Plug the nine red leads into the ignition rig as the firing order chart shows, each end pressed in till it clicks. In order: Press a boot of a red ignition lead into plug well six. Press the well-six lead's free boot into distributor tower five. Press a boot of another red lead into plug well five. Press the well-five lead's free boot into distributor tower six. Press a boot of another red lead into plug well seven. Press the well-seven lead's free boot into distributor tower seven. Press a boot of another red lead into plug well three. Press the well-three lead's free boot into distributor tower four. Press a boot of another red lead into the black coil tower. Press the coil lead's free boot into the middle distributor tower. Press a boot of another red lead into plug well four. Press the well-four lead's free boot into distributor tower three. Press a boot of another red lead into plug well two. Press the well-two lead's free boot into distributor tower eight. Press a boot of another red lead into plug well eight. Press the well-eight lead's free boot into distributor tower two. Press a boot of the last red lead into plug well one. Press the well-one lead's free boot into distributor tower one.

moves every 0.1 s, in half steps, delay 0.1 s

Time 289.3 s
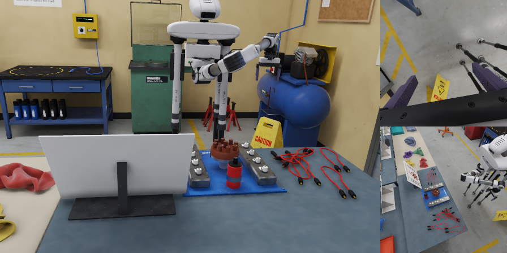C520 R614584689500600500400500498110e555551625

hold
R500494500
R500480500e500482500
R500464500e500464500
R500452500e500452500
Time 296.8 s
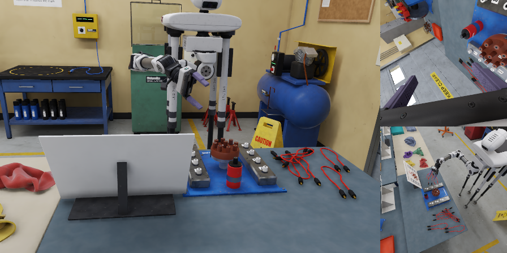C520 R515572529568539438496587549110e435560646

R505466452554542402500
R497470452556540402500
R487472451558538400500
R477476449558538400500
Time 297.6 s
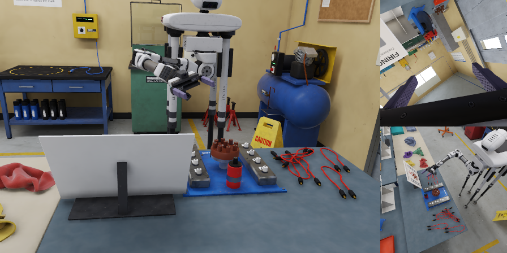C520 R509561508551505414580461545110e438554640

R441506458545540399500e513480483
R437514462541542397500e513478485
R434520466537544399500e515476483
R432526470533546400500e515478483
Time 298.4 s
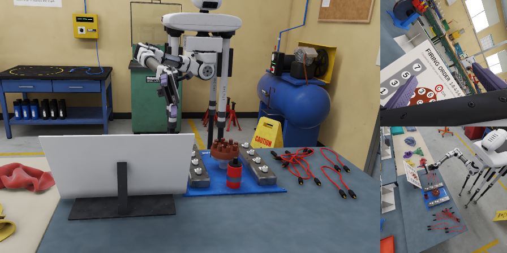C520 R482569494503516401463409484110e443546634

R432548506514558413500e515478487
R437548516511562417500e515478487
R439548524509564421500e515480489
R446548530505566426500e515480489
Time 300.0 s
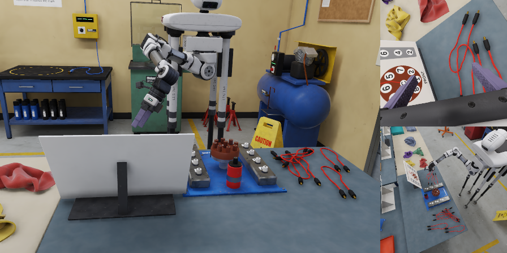C520 R452604526452585477511532594110e454535624

R549528509517522453500e499536482
R554522496515510449500e497546480
R555520486512500445500e499546480
R553514480506494445500
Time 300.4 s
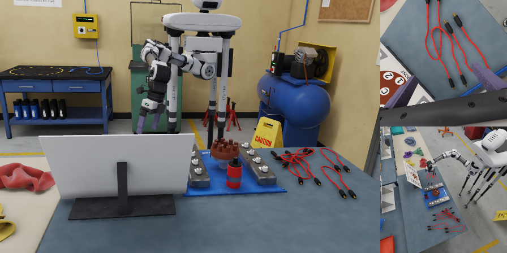C520 R462610529481598494537513592110e454542620

R551508479503490448500
R545504479499488450500e497550486
R541502477495488452500e499544488
R535498478493490454500e501540490
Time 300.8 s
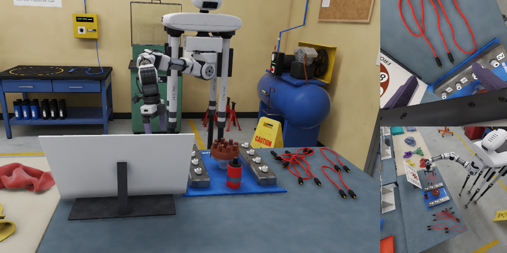C520 R472612525519598497533496594110e453553616

R529496480491492456500e501538488
R523494480489494461500
R519492481488494465500
R515492483490494469500
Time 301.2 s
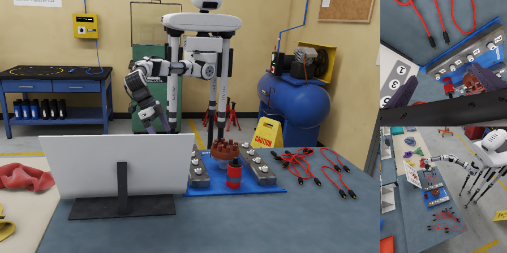C520 R478611520549587494525493597110e454561614

R511492485490496471500e504528496
R507492487490498473500e502520500
R505492488490500477500
R503494490491500481500
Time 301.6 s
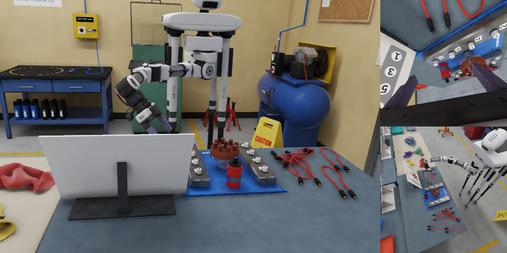C520 R481609517566574489521496598110e454567613

R503496492491498485500
R500496494493500488500
R502496494495500490500
R500498496497500492500
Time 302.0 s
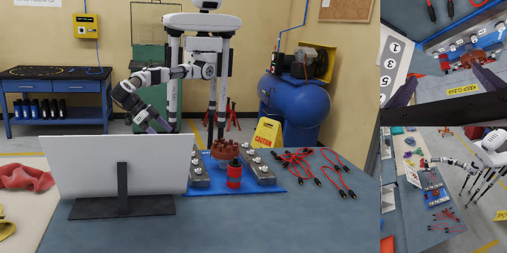C520 R481608515575565485520499598110e454571613

hold
hold
hold
R500534500500500500460e500510504
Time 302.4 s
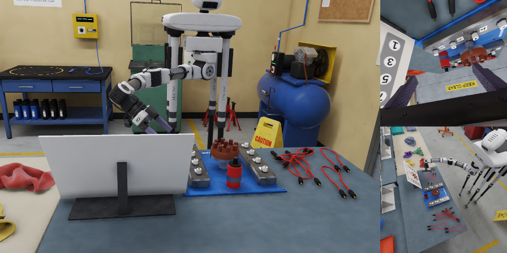C520 R481608515577562485520500598110e455572612

R500572500498500500460
R500604500500500500460
R500614500500500500460
R500614500500500500460
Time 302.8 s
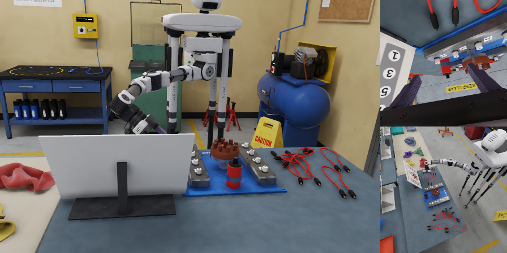C520 R481620515577562484520500598087e456578612

R500600500500500500460e525544490
R500578500500500502473e523530490
R498556500e520522493
R500530500
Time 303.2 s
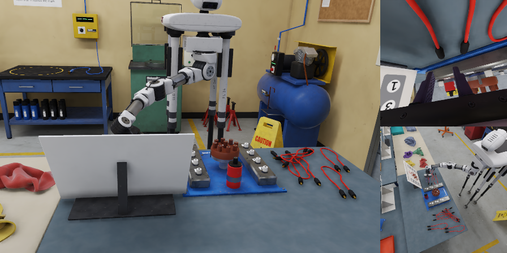C520 R481641515577562484520500598032e460588609

R500510500
hold
hold
R506516500501504508500
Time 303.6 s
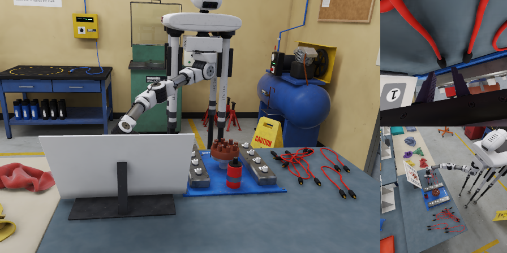C520 R481645515577562484520500598032e462590609

R512530497503506514500
R510532499503506512500
R506526500502502506468
hold
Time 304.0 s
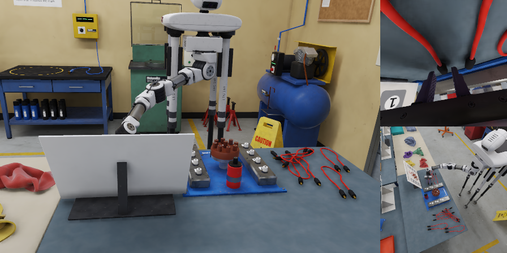C520 R483649514572568483523500597032e460591611

hold
hold
R500502500500500500500
hold
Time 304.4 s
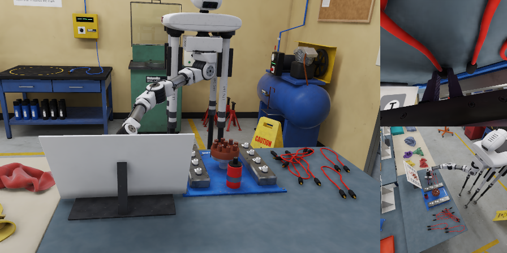C520 R483651514571568483523500597016e460591611

R500496500
R500462500500498502500
R498420502500496504500e475450514
R493386513503492510500e469422514
R487372523503484518500e475410510
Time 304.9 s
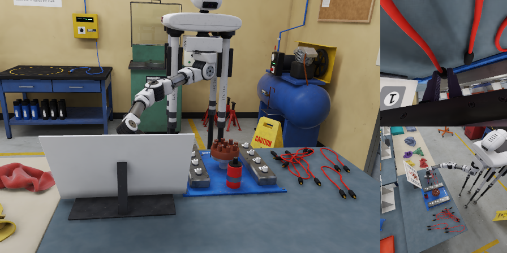C520 R483644515570569484522501598015e458587612

R484370531504476528500e484400505
R481372539504470534500e496394500
R479372543503468538500e502388504
R477372546501466540500
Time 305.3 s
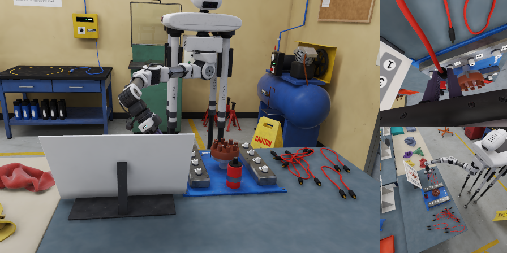C520 R480617521558581495507501600015e454567614

R479372543499464540500
R481376541497462540500e519398517
R490388537491458543500
R498406530487454545500
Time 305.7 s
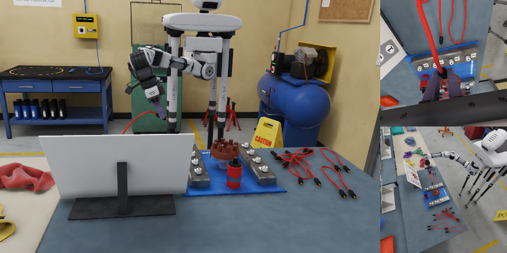C520 R476591530533594505482501598015e456545617

R513436519485450543500e507450522
R524466506483448541500e499480516
R536500494478448538500e489506511
R547524485474446532500e482528503
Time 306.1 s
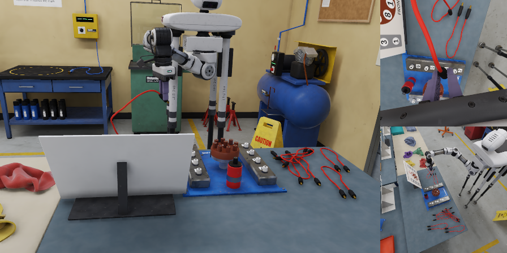C520 R478577534501600500449500586015e457533621

R559548476472444528500e482536499
R564570468472444524500e486536495
R572588461469444520500e489538491
R575598459467444516500e489546489
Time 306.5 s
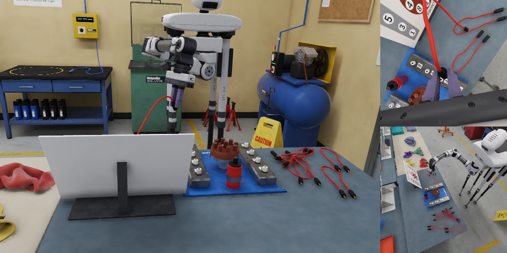C520 R489586530483596477420500559015e454539621

R577602459465442514500e487554491
R574602463465444510500e484562495
R559600476462450506500e476568506
R539594489464460502500e469572518
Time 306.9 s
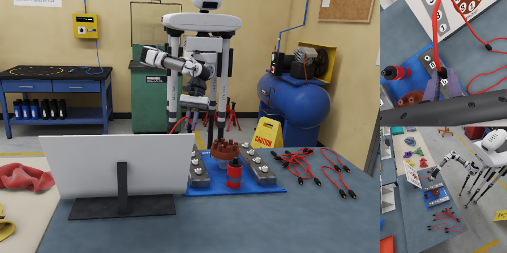C520 R504606521488585449403500523015e452550619

R520580501476474500500e475562518
R508564503488488499500
R500536502496498500500
R498514502
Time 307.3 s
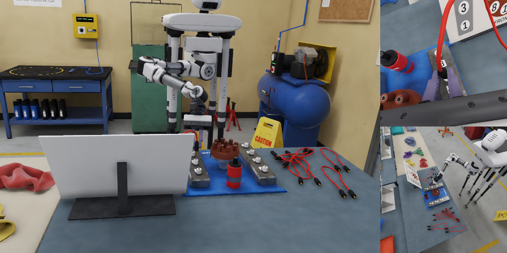C520 R510623520499574433400500502015e447562622

hold
hold
hold
hold
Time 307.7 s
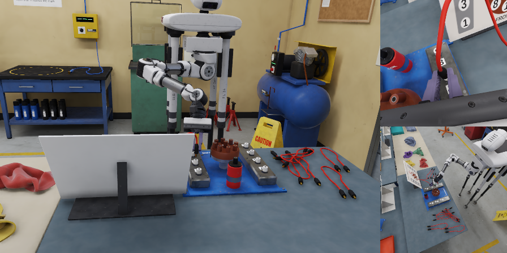C520 R510625520498574433400500503015e447564622

hold
R500508496
R500516494498500500500
R500520496
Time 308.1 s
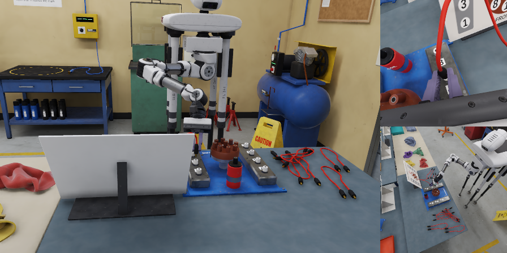C520 R510626520498574433400500503015e447565621

R500516498
R500512500
R500512500
hold
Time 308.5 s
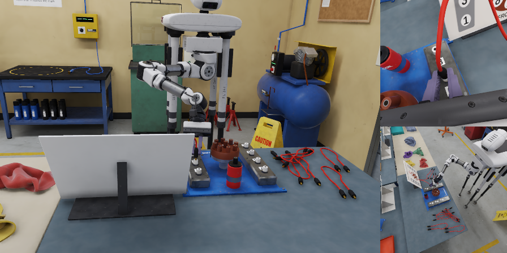C520 R510629520498574432400500503015e447567621

hold
hold
R500510500
R500518500
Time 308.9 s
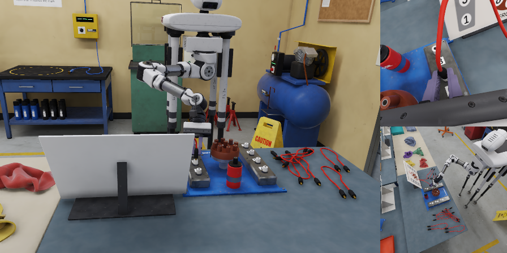C520 R510629520498573432400500503015e447567621

R500526496e502510496
R500530496e504512494
R500530494e504512494
R500524494e504508496
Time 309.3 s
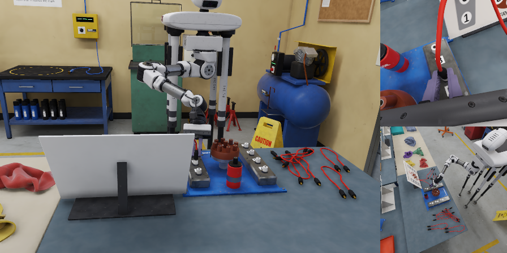C520 R510632520498573432400500503015e448568621

R500510498
R500500500
R500498500
hold
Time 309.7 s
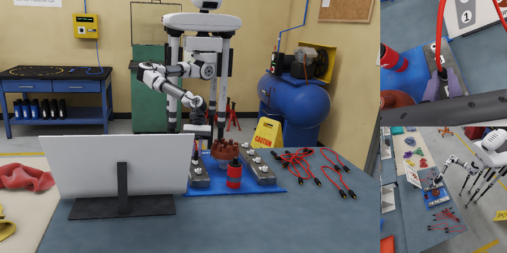C520 R510632519498573432400500503015e448568621

hold
hold
R500498500500500500510
hold
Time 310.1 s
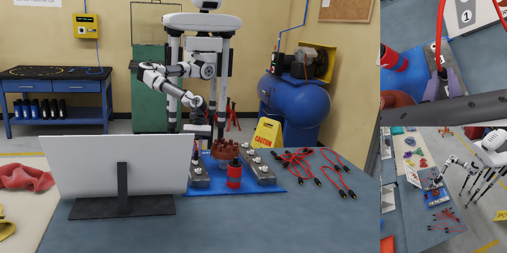C520 R510632519498574432400500503015e448568621

hold
hold
hold
hold
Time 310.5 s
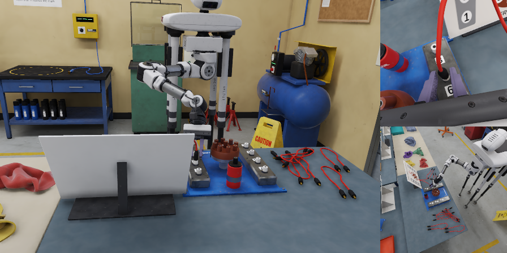C520 R510631519498574432400500503025e448568621

R498498504
R499478520502500500500
R499456540508498499500
R497444550528490502500e487460521
R487446549550480503500e499450510
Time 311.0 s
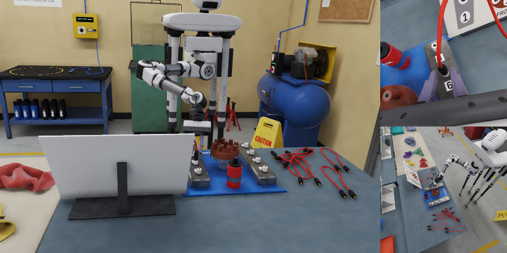C520 R510627524499575434400500502025e446565623

R458470525558466504500e506462500
R422494497557456506507e513486485
R396514477551450511500
R386522469545446513500
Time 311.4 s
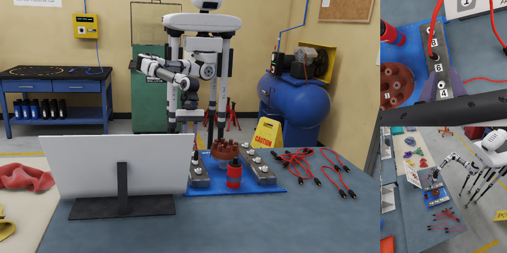C520 R501620529506594466402499481025e446558624

R380528468539444517500
R375528466533442520500e552516440
R371528464530440522500e564512436
R373530464526442524500e574518431
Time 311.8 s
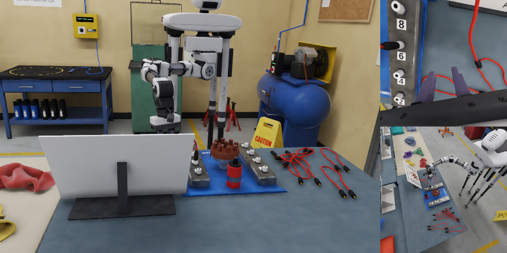C520 R477625523503600496417500444032e455562613

R396544473520446525500e564530444
R425556481513454521500e551532459
R457560489507470516500
R484554493503486510500
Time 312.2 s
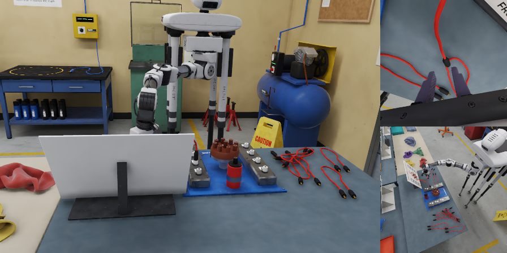C520 R455635517487599510446501416032e469569600

R498536498
hold
hold
hold
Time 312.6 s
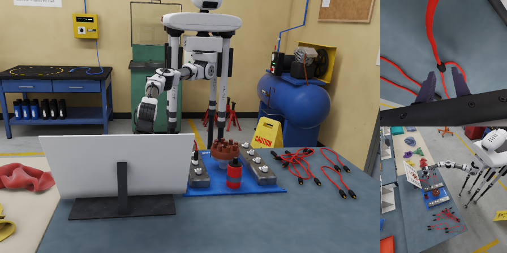C520 R454641516483598510449500414032e470572600

R500522502500502500500
R502542504498506498500
R502544506
R498530504500502500468
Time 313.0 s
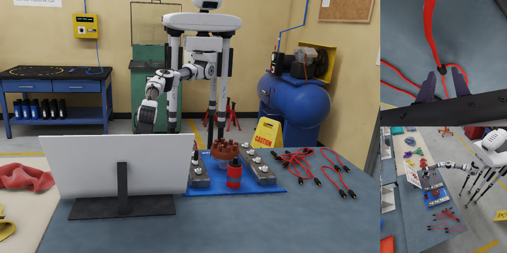C520 R454646517484598510447500415032e470574600

R498516502
hold
hold
R500500500
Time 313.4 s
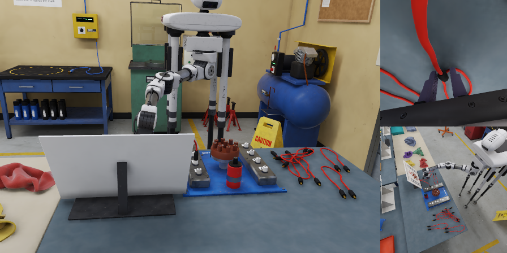C520 R454650517484598510446500416018e470576600

hold
R502494500498502500500
R510462503496504496500
R524430506493508490500
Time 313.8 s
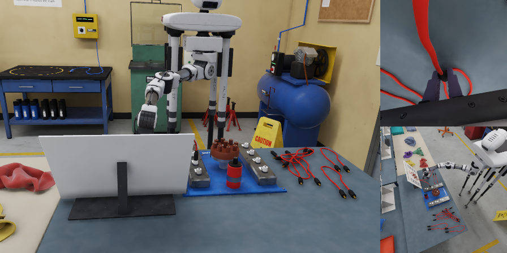C520 R455647518485598509445499416015e468575602

R559426516484520477500
R596442524474530466500
R618456530465536460500
R626458530463538460500
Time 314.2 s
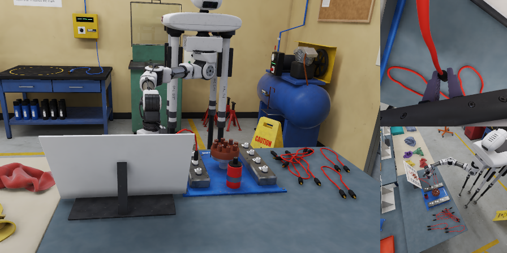C520 R468635521501600496433498426015e457570610

R626454528466536464500
R626448522470532472500
R623440516475528480500e484444525
R621434510479524483500e498420506
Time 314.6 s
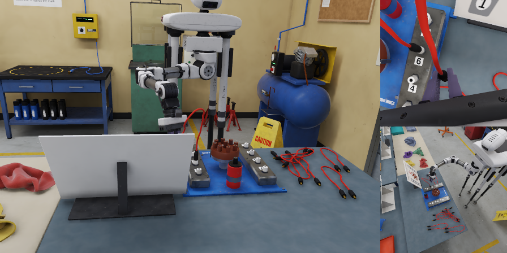C520 R494625526519594470417499445015e445573625

R615428508483522487500
R615428504485520491500
R614430500484518493500e532456466
R616438496481516491500e536464462
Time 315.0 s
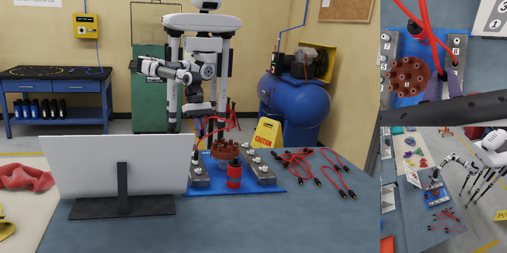C520 R521609527519587454408499460015e448557621

R614468490475514490500e535486460
R601504483471512488500e530516462
R567534486475506490500e520530473
R534544492486502495500
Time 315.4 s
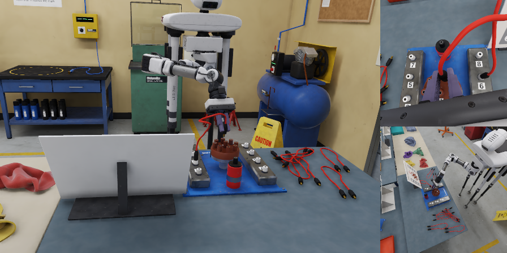C520 R541608525521576438405500468015e455558614

R510530497
hold
R500502500500500500500
hold
